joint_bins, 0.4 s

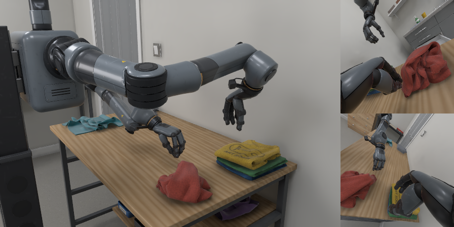R joints 15 79 -6 90 113 -83 -64, 506 -448 1026, -1 0 -100, 34 94 -1, 44, tips 17 17 124, 26 77 125, 6 77 124, -15 77 121. L joints 54 22 -94 91 -8 -21 72, 427 -226 859, 14 -35 -93, -36 85 -38, 0, tips 17 -43 123, 24 -53 126, 6 -50 124, -13 -51 121. Torso joints 711. Base. Camera -201 -1061 1335, 56 78 -29, 81 -59 -2

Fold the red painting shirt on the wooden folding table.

128 128 128 128 128 128 128 115 128 128 128 128 128 128 128 128 128 128 128 128 136 125 123 128 139 122 129 87 128 147 129 130 107 130 128 110 129 126 114 129 128 128 128 128
